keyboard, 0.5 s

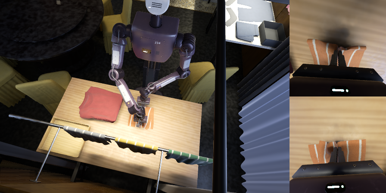R 20 1422 452, -1 99 -14, -99 1 14, 3. L 43 1423 615, -3 98 -18, 99 0 -14, 3. Base. Camera 2265, 4 89 45, 100 -4 0

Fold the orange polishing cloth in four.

R> a10 r55 k2 e6 l4 z3 L> d9 r54 s3 k4 e6 j1 z2
